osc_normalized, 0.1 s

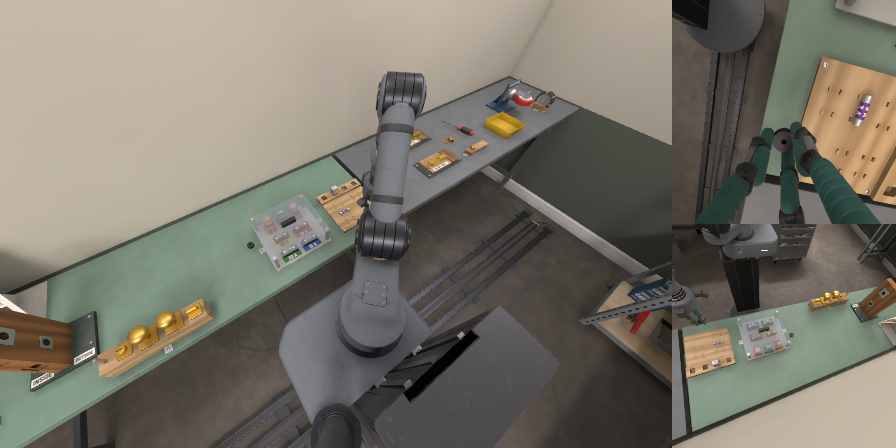R 394 -312 71, 0 0 -100, 55 83 0, 26. Base. Camera -1 128 840, 47 -32 -82, -56 -83 0

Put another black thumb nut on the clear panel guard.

[0.015, 0.067, 0.023, -0.004, -0.002, 0.286, 1.00, 0.000, 0.000, 0.000]
